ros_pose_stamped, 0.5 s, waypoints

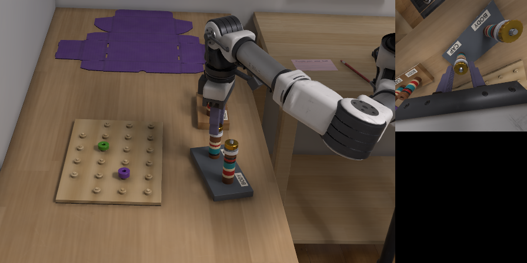R 639 71 105, -1 -1 -100, 15 99 -1, 34. Base. Camera 570 1344 866, 7 -85 -52, -99 -12 6
pose: {position: {x: 0.6388, y: 0.0711, z: 0.1047}, orientation: {x: -0.073, y: -0.997, z: 0.006, w: 0.003}}
gripper: {position: 0.0341}
base: {forward: 0.0000, left: 0.0000, turn_left: 0.000}

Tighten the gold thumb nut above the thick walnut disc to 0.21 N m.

pose: {position: {x: 0.6361, y: 0.0718, z: 0.1362}, orientation: {x: -0.070, y: -0.998, z: 0.002, w: 0.004}}
gripper: {position: 0.0378}
base: {forward: -0.0006, left: -0.0002, turn_left: 0.000}
